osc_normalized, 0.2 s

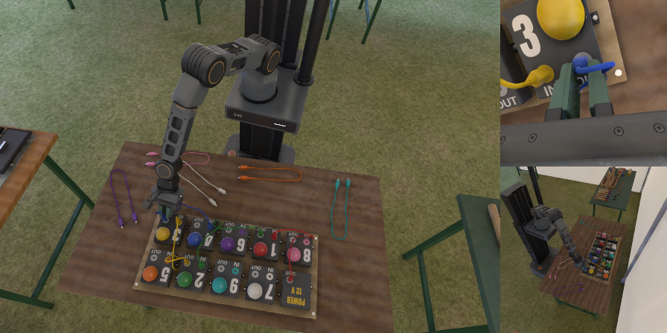R 612 -183 71, 50 -1 -86, -3 -100 0, 13. Base. Camera 952 184 1058, -52 -11 -84, -27 96 3

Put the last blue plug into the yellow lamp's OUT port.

[-0.003, -0.001, -0.017, 0.000, 0.000, 0.000, 1.00, 0.000, 0.000, 0.000]
